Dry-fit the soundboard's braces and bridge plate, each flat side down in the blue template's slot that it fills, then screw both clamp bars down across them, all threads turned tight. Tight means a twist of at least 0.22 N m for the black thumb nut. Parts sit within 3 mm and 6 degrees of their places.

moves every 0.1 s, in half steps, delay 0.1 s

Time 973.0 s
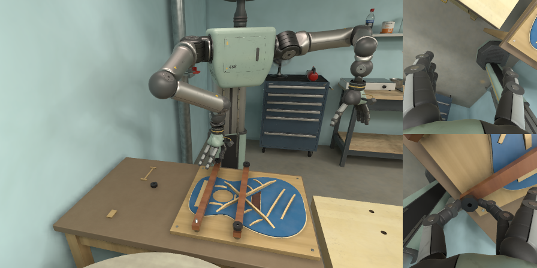C524 R517650503501600500425501434026t500477645i523601631m500521646r477601631e463547459 L661601494499600500402499483126t500576645i523426647m500426647r477426647e691515558

R498500500500602500500t500506498i500494505m500491497r500494505
R498500500500602500500t500505499i500493504m500492498r500493504
R498498500498606500500i500496503m500493498r500496503e495510505
R498498500498604500500i500499501m500492498r500499501
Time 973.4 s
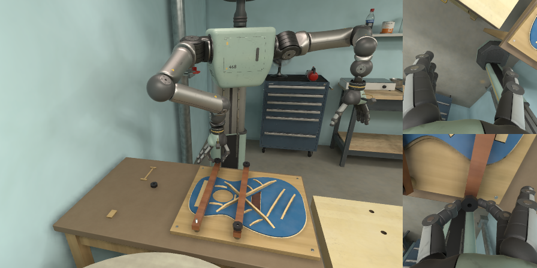C524 R517650503500600500401500515027t500476645i523590639m500521646r477590639e462551461 L661601494499600500402499483126t500576645i523426647m500426647r477426647e691515558

R498500500500602498500e495502505
R498500500500602498500e500494500
R498498500498602500500t500504499m500493498
R498498500498604500500i500502498m500494498r500502498
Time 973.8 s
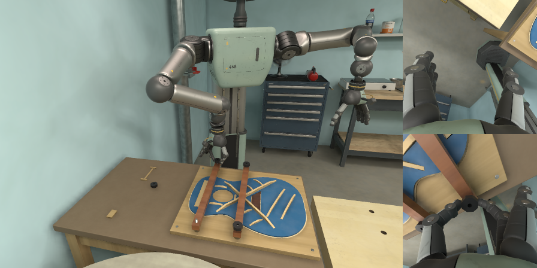C524 R517650503500600500439500579027t500476645i523591639m500521647r477591639e461551462 L661601494499600500402499483126t500576645i523426647m500426647r477426647e691515558

R498500500500604500500t500503499i500503498r500503498
R498500500500602500500m500495498
R496498501500604500500i500500499m500494498r500500499e493506505
R496498501498606498500t500505499i500501499m500492498r500501499
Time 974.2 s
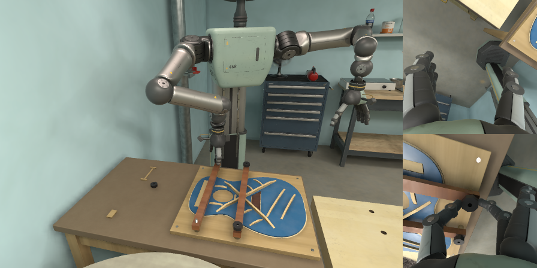C524 R517650503500600500501500600027t500476645i523594637m500522646r477594637e460554463 L661601494499600500402499483126t500576645i523426647m500426647r477426647e691515558

R498498500498604498500t500506498i500499501m500489497r500499501
R498500502500602500500t500507498i500493504m500486496r500493504e498500502
R498500502500604500500i500493504m500487496r500493504
R498500500500604500500t500506498i500495503m500489497r500495503e496502502
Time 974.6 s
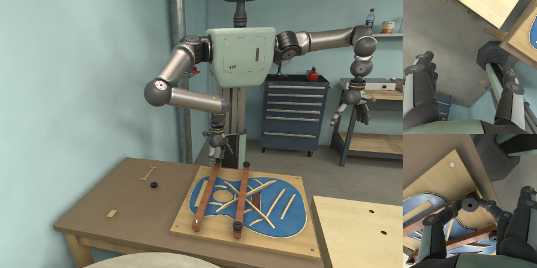C524 R517650503500600501571499570027t500477645i523593637m500522646r477593637e458555464 L661601494499600500402499483126t500576645i523426647m500426647r477426647e691515558

R498500500500604498500t500505499i500494503m500490498r500494503e500492498
R498498502498602498500t500504499m500492498r500494503e505488493
R498500502498604500500i500496502r500496502
R496500502500602500500t500503499i500501500m500494498r500501500e495506505
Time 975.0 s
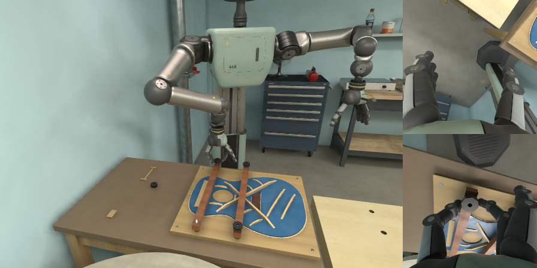C524 R517650503501600500600499500027t500477645i523584642m500522647r477584642e458554464 L661601494499600500402499483126t500576645i523426647m500426647r477426647e691515558

R496500502500604500500t500502499i500504498m500495498r500505497
R496500502500602500500i500507496m500496499r500507496
R496500502500596500500i500507495r500507495e491506505
R496500502500562500500t500505499i500505497m500492498r500505497
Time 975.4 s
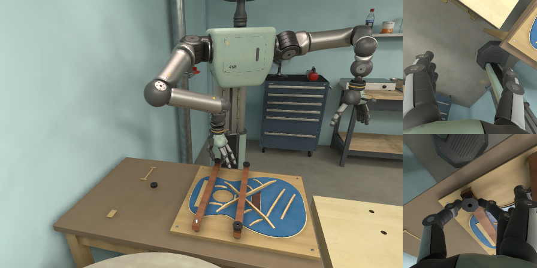C524 R517650503500600501572500431028t500476645i523586641m500522647r477586641e457556465 L661601494499600500402499483126t500576645i523426647m500426647r477426647e691515558

Rt500506499i500498501m500488497r500498501
Ri500493504r500494504
Ri500493504m500489497r500493504
Rt500504499i500496502m500493498r500496502
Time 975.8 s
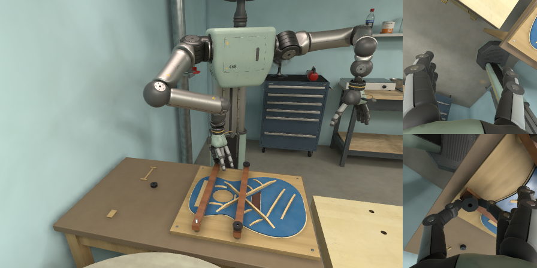C524 R517650503500600501551500414027t500477645i523586641m500522647r477587640e457556465 L661601494499600500402499483126t500576645i523426647m500426647r477426647e691515558

R498500502t500501499i500502499m500498499r500502499
R498498502498496498500t500499500i500505497m500501500r500505497
R498498502498486498500
R498500502500470500500t500499500m500501500
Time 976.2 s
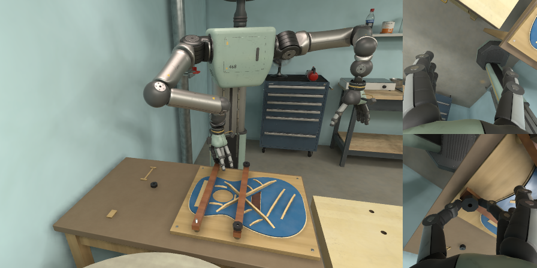C524 R517650503501600500552500415029t500476645i523586641m500523647r477587641e457557465 L661601494499600500402499483126t500576645i523426647m500426647r477426647e691515558

R500500500500440500500t500499500
R500498500500412500500t500496500m500503500
R498498500500400500500t500495500m500504500e509486491
R498498500500396500500t500495500
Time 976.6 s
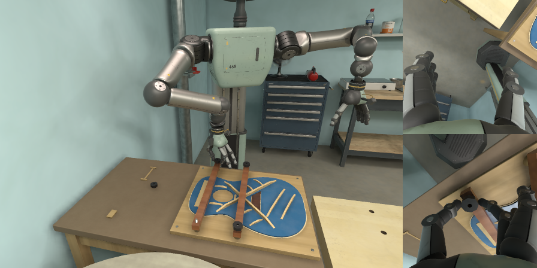C524 R517650503501600500582499443032t500474645i523589639m500524647r477589639e457556465 L661601494499600500402499483126t500576645i523426647m500426647r477426647e691515558

R500498500500396500500t500497500i500503498r500503498
R498498502500396502500t500499500i500508495r500508495
R498500500500398502500i500509493r500509493e515486490
R498500500500396500500i500509493r500509493
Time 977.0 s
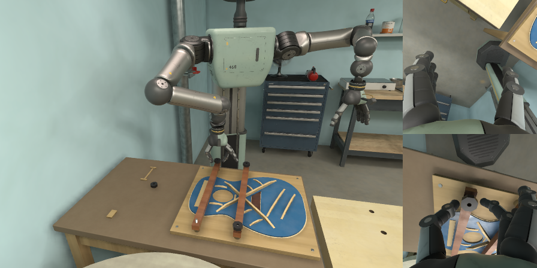C524 R517650503501600500599499517039t500470645i523592637m500528647r477592637e460554463 L661601494499600500402499483126t500576645i523426647m500426647r477426647e691515558

R498500502500396500500i500506495r500506495
R498498502500396500500i500505496r500505496e511486491
R498498500500394500500
R498500500500396500500
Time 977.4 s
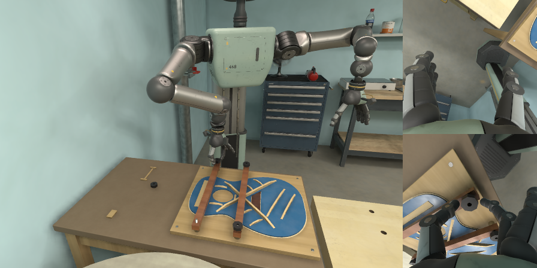C524 R517650503500600500551500586040t500470645i523601630m500528647r477602630e462550461 L661601494499600500402499483126t500576645i523426647m500426647r477426647e691515558

R496500502500396502500e513486492
R498500502500396502500
R498498502500396500500
R498500502500396500500
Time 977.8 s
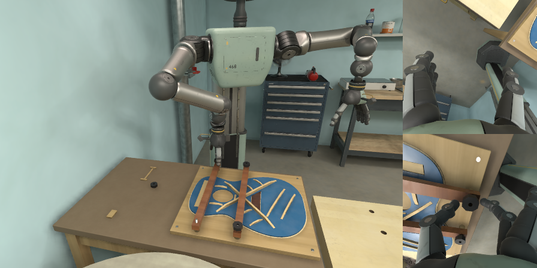C524 R517650503500600500475500597040t500470645i523602630m500528647r477602629e465548459 L661601494499600500402499483126t500576645i523426647m500426647r477426647e691515558

R498500502500398500500e496502501
R496500502500396500500
R496498502500398500500
R498498502500398500500
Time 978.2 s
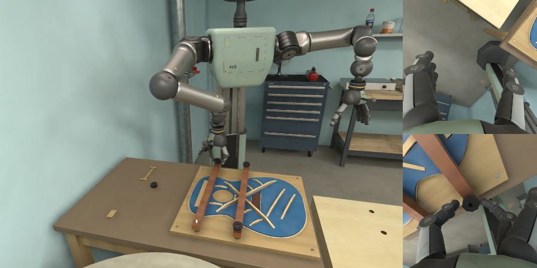C524 R517650503501600500420501560040t500470645i523602630m500528647r477602629e465548459 L661601494499600500402499483126t500576645i523426647m500426647r477426647e691515558

R498500502500396502500e490508503
R498500502500396502500
R496500502500396500500
R498498500500396500500
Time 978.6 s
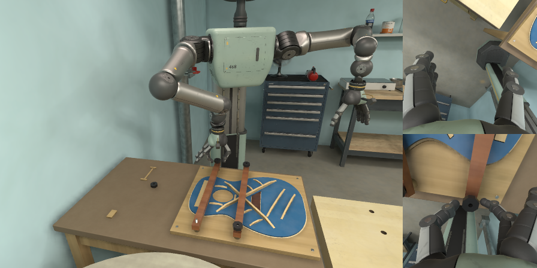C524 R517650503500600500401500488040t500470645i523602630m500528647r477602629e464548459 L661601494499600500402499483126t500576645i523426647m500426647r477426647e691515558

R498498502500398500500e494502503
R498500502500396500500e487508506
R496500502500398500500
R498500502500406500500
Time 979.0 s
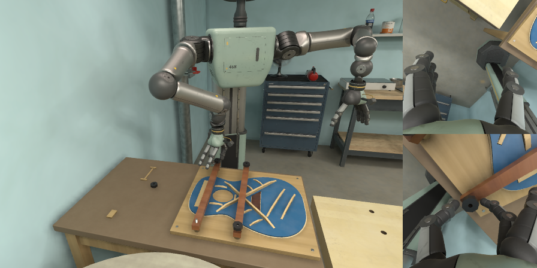C524 R517650503501600500439500421040t500470645i523602630m500528647r477602629e464548459 L661601494499600500402499483126t500576645i523426647m500426647r477426647e691515558

R498498502500440502500
R498498502500476500500
hold
hold
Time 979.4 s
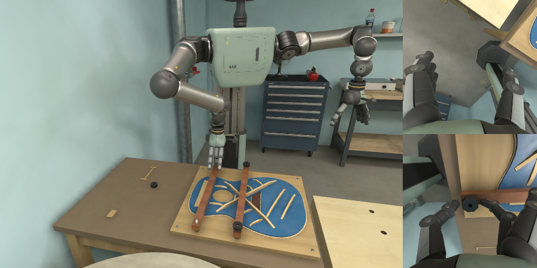C524 R517650503501600500480500402040t500470645i523602630m500528647r477602629e465547459 L661601494499600500402499483126t500576645i523426647m500426647r477426647e691515558

R496500501500504500500t500502500m500497500
Rt500505500m500494500
R498500500500506500500
R498500502500510500500t500505500
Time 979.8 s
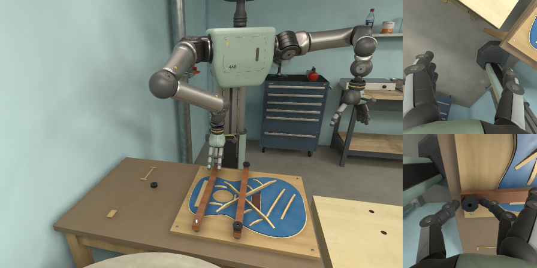C524 R517650503501600500479500402036t500472645i523602630m500526647r477602629e465547459 L661601494499600500402499483126t500576645i523426647m500426647r477426647e691515558

R498500502500516500500t500505499i500499501m500492498r500499501
R498500502500526500500t500511497i500495505m500483494r500494505
R496500502500556500500t500511496i500494505m500482493
R496500502500586500500t500510497i500494505m500485495r500494505
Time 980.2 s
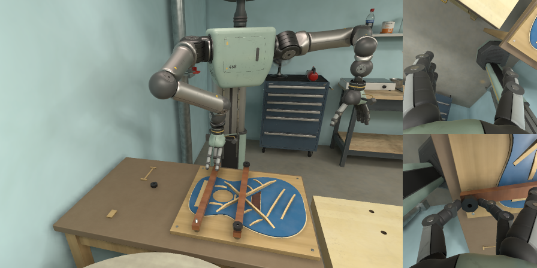C524 R517650503501600500467500406027t500476645i523601630m500521647r477601630e464547459 L661601494499600500402499483126t500576645i523426647m500426647r477426647e691515558

R498500502500600498500t500508498i500494505m500488496r500494505
R498498502500604498500t500507498i500493505m500489497r500493505
R498498502500604500500t500506498m500490497r500493505
R498500502500604500500i500494504r500493504e497508504
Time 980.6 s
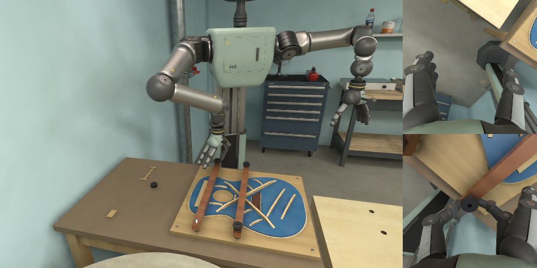C524 R517650503501600500414501449027t500476645i523594636m500521646r477594637e461550461 L661601494499600500402499483126t500576645i523426647m500426647r477426647e691515558

R498500502498606500500t500505499i500494504m500491498r500493504
R498498502498604500500
R498498502500604500500i500497502r500495503
R498500500500602498500i500500499m500492498
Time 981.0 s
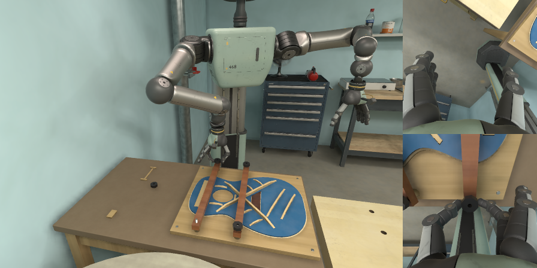C524 R517650503500600500406500534027t500476645i523586642m500521647r477585642e459553463 L661601494499600500402499483126t500576645i523426647m500426647r477426647e691515558

R498500500498604498500t500504499i500502498m500493498r500499500e495508507
R498498500498606500500t500502499i500503498m500495498r500503498
R498500500500604500500i500503498m500496499r500506496
R500500500500604500500t500501500i500504497m500496499r500508495e505494495
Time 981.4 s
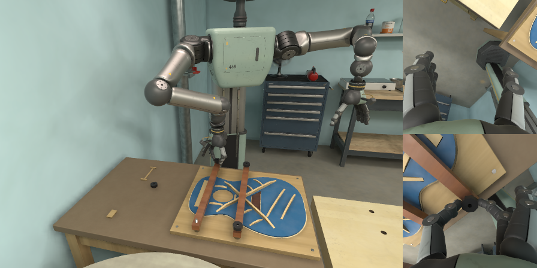C524 R517650503500600500448500586028t500476645i523587640m500522647r477583643e459555464 L661601494499600500402499483126t500576645i523426647m500426647r477426647e691515558

R498498500498604500500t500503499i500505497m500494498r500508495e510484487
R498498500498604498500t500505499i500502499m500491498r500503498
R500500500500604498500i500497502m500490497r500497502
R498500500500602500500r500494504e493506505
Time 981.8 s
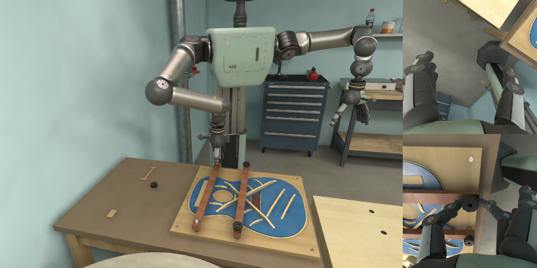C524 R517650503500600500532500595028t500477645i523592638m500522647r477591638e458555464 L661601494499600500402499483126t500576645i523426647m500426647r477426647e691515558

R498498500500606500500i500495503m500491498e507490493
R500498500498606500500t500503499i500496502m500492498r500496502e509488489
R500500500498604500500i500498501m500493498r500499500
R498500500500604498500t500502499i500501499m500494498r500502499
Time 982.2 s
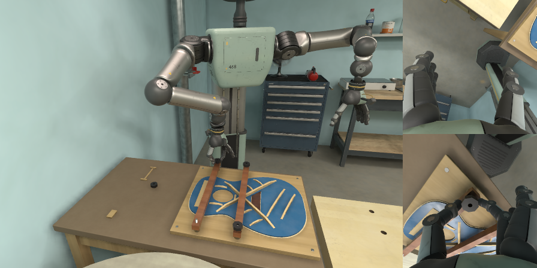C524 R517650503500600500585500552027t500477645i523587641m500522647r477586641e459554463 L661601494499600500402499483126t500576645i523426647m500426647r477426647e691515558

R496500501500606498500i500504498m500495499r500505497e487504508
R496500501500606500500t500503499i500505497m500494498r500505497
R498500500500602500500t500505499i500502499m500491498r500502499e507488493
R498500500498604500500i500497501m500490497r500498502
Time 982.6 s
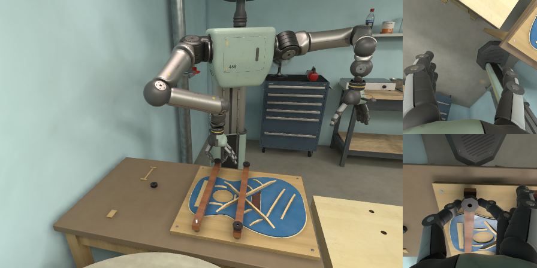C524 R517650503501600501597500478028t500476645i523589639m500522647r477589639e457556465 L661601494499600500402499483126t500576645i523426647m500426647r477426647e691515558

R498500500498604500500t500506499i500495503m500490497r500494503
R496500502500598500500i500494503m500492497r500494503e491508507
R496500502500562498500t500505499m500493498r500497502
R496500502t500504499i500499501m500494498
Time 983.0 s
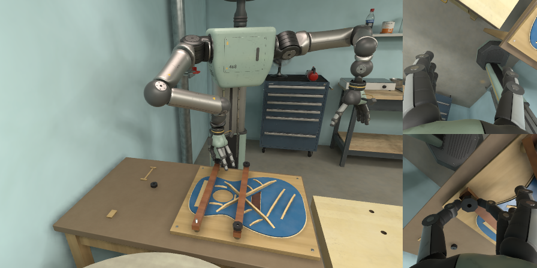C524 R517650503501600501556500417027t500476645i523586641m500521647r477585642e457556465 L661601494499600500402499483126t500576645i523426647m500426647r477426647e691514558

Rt500503499i500502499m500495499r500502499
Ri500504498m500495499r500503498
Rt500502499m500496499
R498500502500498500500t500501500i500499500m500499500r500501500
R498498502500494500500t500499500i500498501m500500499r500498501
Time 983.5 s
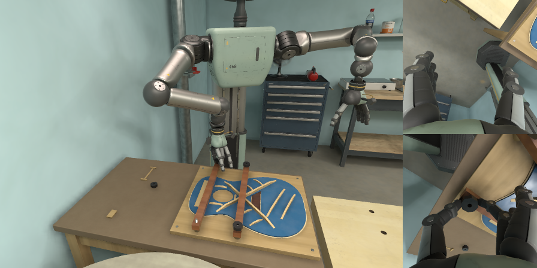C524 R517650503501600500547500412028t500476645i523587641m500522647r477587641e457556465 L661601494499600500402499483126t500576645i523426647m500426647r477426647e691514558

R498498502500486500500m500501500
R498500502500472500500t500499500
R498500500500442500500t500499500m500501500
R498498500500412500500t500497500m500503500e511486491
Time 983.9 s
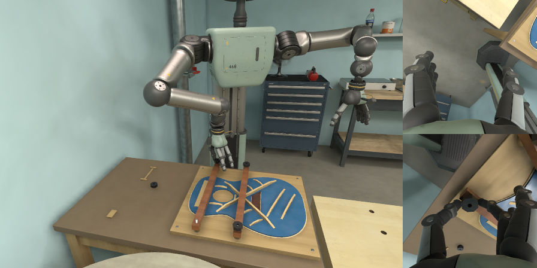C524 R517650503501600501557500418030t500475645i523585641m500523647r477585642e457556465 L661601494499600500402499483126t500576645i523426647m500426647r477426647e691514558

R500498500500398500500t500496500m500504500
R500498500500396500500t500496500
R498498500500396500500i500503499r500503498
R498498502500396500500t500499500i500510494r500510494e513486490
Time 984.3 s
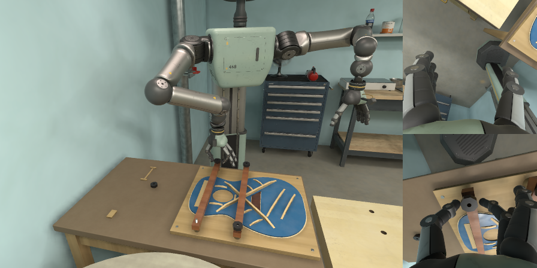C524 R517650502501600501597500475037t500471645i523585642m500526647r477585642e459554463 L661601494499600500402499483126t500576645i523426647m500426647r477426647e691515558

R498500502500396500500i500512492r500513491
R498500500500396500500i500511492r500513491
R498500500500394500500i500509493r500509493e513484492
R498498502500394500500i500507495
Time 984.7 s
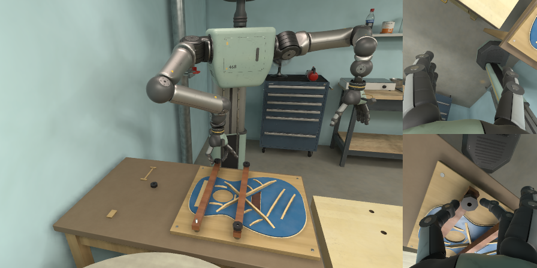C524 R517650502500600500586499550039t500470645i523595635m500527647r477596634e461551461 L661601494499600500402499483126t500576645i523426647m500426647r477426647e691515558

R496498502500396502500r500502498
R498500502500398502500i500502498r500502498
R498500500500394500500e513486494
R498500500500394500500i500502498r500504497
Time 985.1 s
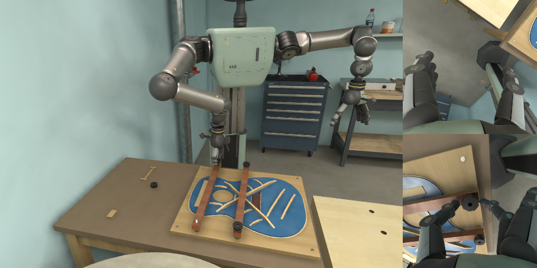C524 R517650502500600500526500597039t500470645i523601631m500527647r477600632e464549460 L661601494499600500402499483126t500576645i523426647m500426647r477426647e691515558

R496500502500394500500i500504497e494502503
R496500502500396500500r500502498
R496498502500394500500i500502498
R498498502500396500500
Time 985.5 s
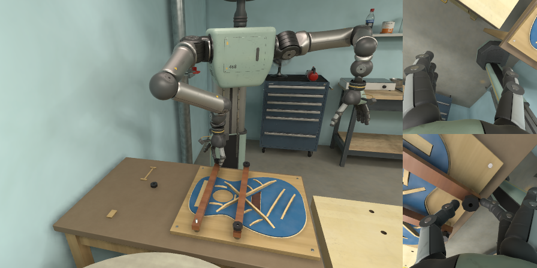C524 R517650502500600500450500586039t500470645i523602630m500527647r477603629e465548459 L661601494499600500402499483126t500576645i523426647m500426647r477426647e691515558

R498500502500396502500e495510505
R498500502500394500500
R496500502502396500500
R498498502500396500500
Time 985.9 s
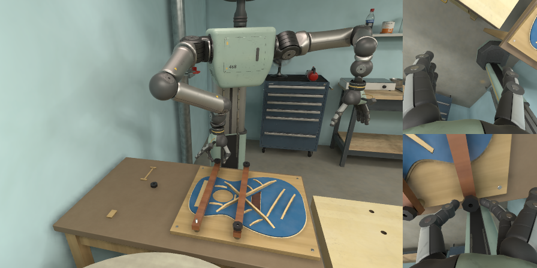C524 R517650503500600500403501526039t500470645i523603629m500527647r477603629e464548459 L661601494499600500402499483126t500576645i523426647m500426647r477426647e691515558

R498500502500396500500e495506505
R498500502500396500500
R496500502500396500500
R498498502500396500500
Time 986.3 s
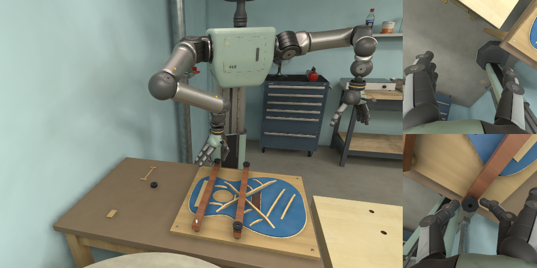C524 R517650503501600500419501442039t500470645i523603629m500527647r477603629e464547459 L661601494499600500402499483126t500576645i523426647m500426647r477426647e691515558

R498498502500396500500
R498498500500402500500
R498500500500440502500
R498500502500478500500
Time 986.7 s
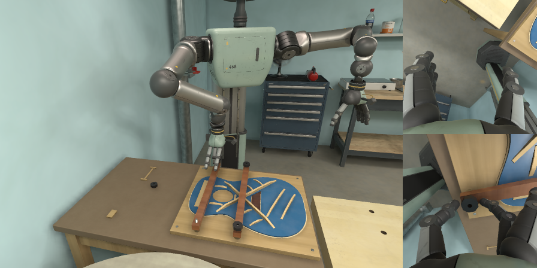C524 R517650503501600500477500403039t500470645i523603629m500527647r477603629e467545458 L661601494499600500402499483126t500576645i523426647m500426647r477426647e691515558

hold
hold
R496498502500502500500t500502500m500498500
R496498502500504500500t500505500m500495500
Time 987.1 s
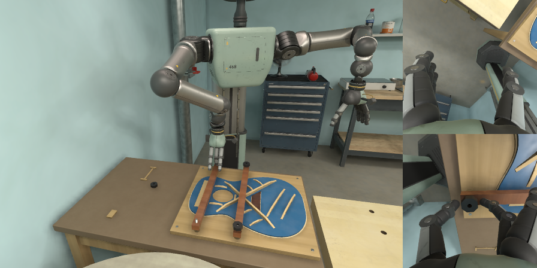C524 R517650503501600500482500402039t500470645i523603629m500527647r477603629e466545458 L661601494499600500402499483126t500576645i523426647m500426647r477426647e691515558

R498500502500506500500
R498500502500510500500t500505500m500496500
R498500502500516500500t500506499i500499501m500491498r500499501
R498500502500526500500t500512496i500494505m500482493r500494505
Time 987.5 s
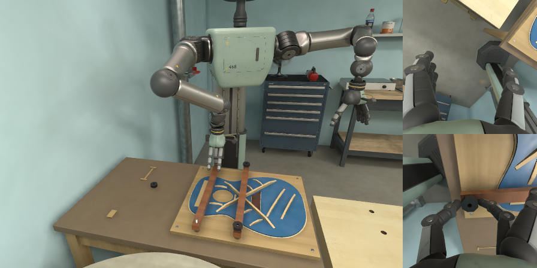C524 R517650503501600500477500403030t500475645i523603629m500523647r477603629e466545458 L661601494499600500402499483126t500576645i523426647m500426647r477426647e691515558

R498500500500556500500t500510497m500484495
R496498502500586498500t500508498i500494505m500487496r500494505
R496498502500602498500t500507498i500494505m500489497r500494505
R498498502500604500500t500506498i500494505m500490497r500494505
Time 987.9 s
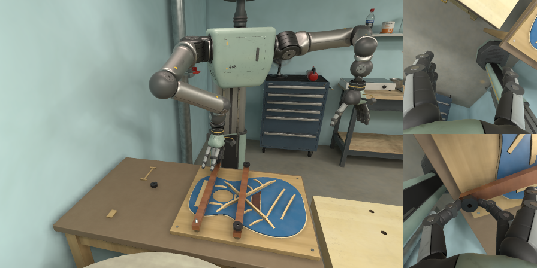C524 R517650503501600500441501419026t500476645i523597634m500521646r477597634e464547459 L661601494499600500402499483126t500576645i523426647m500426647r477426647e691515558

R498498502500606500500t500505499i500493505m500491498r500493505e495508505
R498500502498606500500t500504499i500496503m500493498r500495503
R498500502498606500500i500499500r500499500
R498498500500604500500t500503499i500501499m500495498r500500499
